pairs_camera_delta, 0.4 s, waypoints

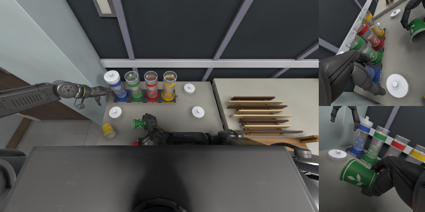R -86 99 622, -38 26 89, -14 -96 23, 44, tips 13 10 105, 18 67 106, 3 66 105, -11 61 102, -23 63 91. L -297 -33 606, 0 46 89, -78 55 -28, 75, tips 13 5 104, 18 -83 105, 3 -83 105, -10 -83 102, -23 -82 89. Base. Head 0 63. Camera 648, 0 -45 -89

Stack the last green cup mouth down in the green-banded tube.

R: position x=-20 y=-32 z=-40 rotation rx=+12.3 ry=+4.3 rz=-14.4 grip=-15 thumb thumb_x=+0 thumb_y=+6 thumb_z=-1 index index_x=+0 index_y=-4 index_z=-1 middle middle_x=+0 middle_y=-3 middle_z=-1 ring ring_x=+0 ring_y=-1 ring_z=+0 little little_x=+0 little_y=+0 little_z=+0 | L: position x=+0 y=+1 z=-1 rotation rx=+0.1 ry=-0.3 rz=-0.4 grip=-1 thumb thumb_x=+0 thumb_y=-1 thumb_z=+0 index index_x=+0 index_y=+0 index_z=+0 middle middle_x=+0 middle_y=+0 middle_z=+0 ring ring_x=+0 ring_y=+0 ring_z=+0 little little_x=+0 little_y=-1 little_z=+0 | base forward=+0 left=+0 turn_left=+0.0 | head pan=+0.0 tilt=-0.1
